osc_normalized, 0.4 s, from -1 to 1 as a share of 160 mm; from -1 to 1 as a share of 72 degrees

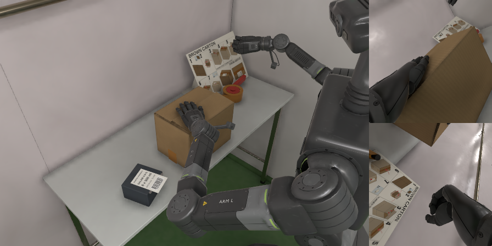R 488 -628 1079, 81 -54 -21, 55 83 -3, 0, tips 8 25 125, 19 31 88, 6 34 76, -9 32 71, -19 32 79. L 483 -185 917, 31 -34 -89, -61 65 -46, 27, tips 50 -106 74, 27 -143 98, 4 -152 103, -18 -145 97, -40 -122 85. Base. Camera 79 648 1705, 36 -68 -64, -89 -46 -2

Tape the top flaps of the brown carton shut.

[0.001, -0.005, -0.240, -0.001, 0.003, 0.000, 1.00, 0.000, 0.000, 0.000, 0.000, 0.000, 0.000, 0.000, 0.000, 0.000, 0.000, 0.000, 0.000, 0.000, 0.000, 0.000, -0.001, 0.000, 0.005, 0.000, 0.000, 0.000, 0.46, 0.000, 0.000, 0.000, 0.000, 0.000, 0.000, 0.000, -0.006, 0.002, 0.000, 0.000, 0.000, 0.000, 0.000, 0.000, 0.000, 0.000, 0.000]
